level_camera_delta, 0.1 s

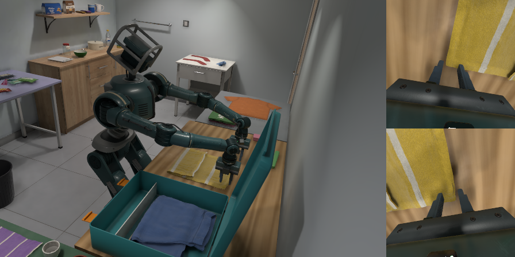R 234 827 1114, 2 99 11, 94 1 -35, 35. L 319 829 1339, -4 99 -10, -94 -1 35, 35. Base. Camera 1646, 4 45 89, 100 -9 0

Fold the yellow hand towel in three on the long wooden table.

R499500500 L500500500 B500500500
